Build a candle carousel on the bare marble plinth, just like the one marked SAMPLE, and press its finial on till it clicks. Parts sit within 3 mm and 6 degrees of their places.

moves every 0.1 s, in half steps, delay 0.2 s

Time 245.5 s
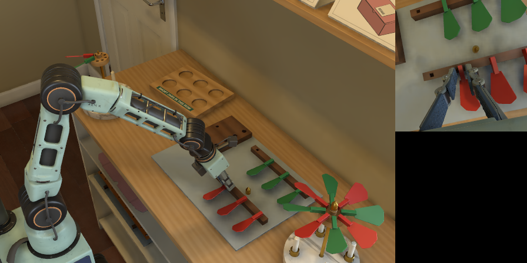C542 R515777505535591524557500418022e419666474

hold
hold
hold
hold
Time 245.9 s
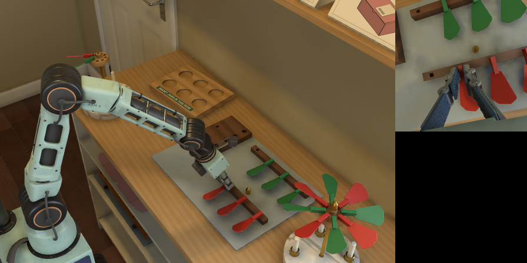C542 R515777505535591524557500418009e419666474

hold
hold
hold
R500482500
R499464501
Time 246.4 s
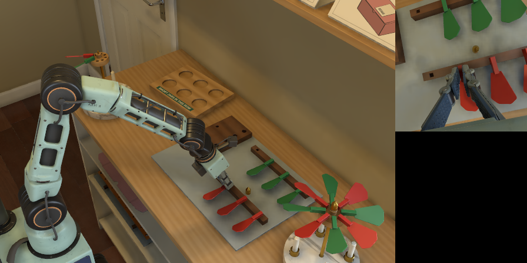C542 R515777505535591524557500418009e419666474

R493450507500498500500
R487446518500494500500
R471440539499490501500
R456438559499488501500
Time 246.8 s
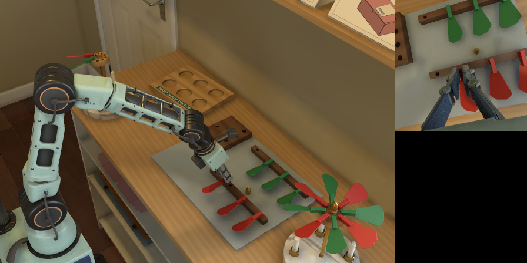C542 R513766507534591525559500420009e413665472

R445440570499486501500
R441446574500484500500
R438454577501482501500
R433458578500480503500
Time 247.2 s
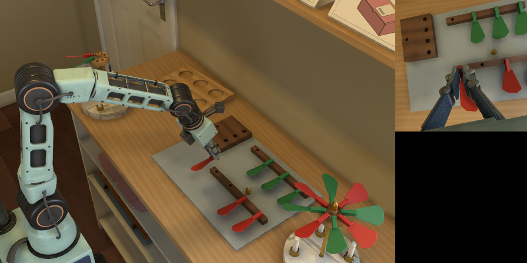C542 R501753523531591528568499427009e404662469

R433462578499480501500
R432464579499480501500
R432466576501480501500
R431468578501478501500
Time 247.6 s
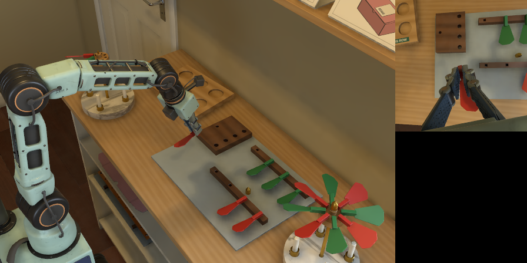C542 R486745540526591531578499437009e399662468

R429468579499478501500
R428468581499478501500
R431470578499478501500
R431468575501478501500
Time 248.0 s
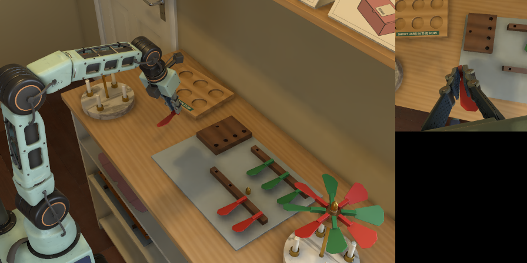C542 R472739555521592534586499449009e397662468

R429468579501478501500
R428468581499478501500
R429470579499478501500
R431470578501480501500
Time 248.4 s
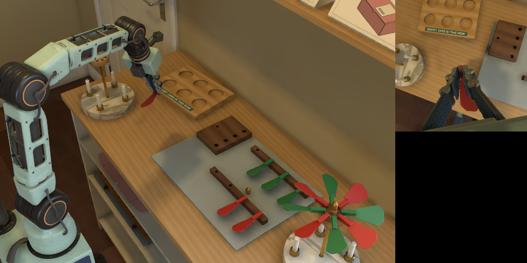C542 R456732572514592536593499464009e399662473

R429470576501482501500
R428470581500480500500
R428472581500482500500
R426476579501482501500
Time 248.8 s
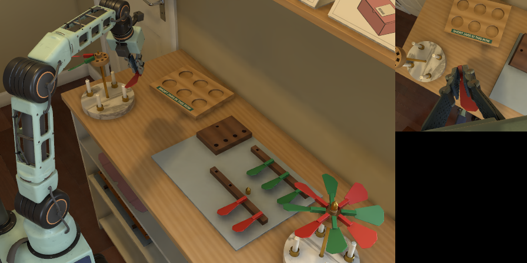C542 R439724591508593537598499480009e401664482

R426482579501484501500e502518559
R431488575500486500500
R444498557500490500500
R461504537501494501500
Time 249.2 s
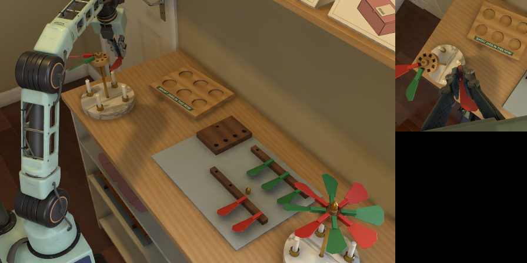C542 R425721605504593537600500490009e402668495

R481504518
hold
hold
hold
